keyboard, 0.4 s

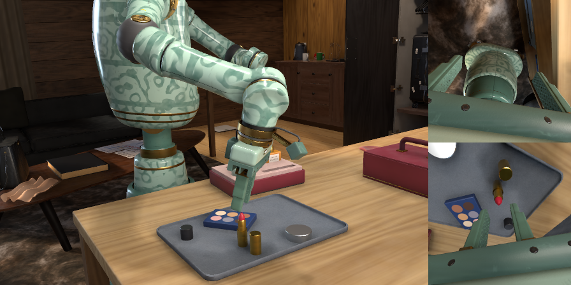R 35 295 738, -23 97 10, -38 0 -92, 33. L 133 280 1421, 0 100 0, 2 0 -100, 110. Base. Camera 394, -1 24 97, 100 5 0

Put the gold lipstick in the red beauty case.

R> f8 s1
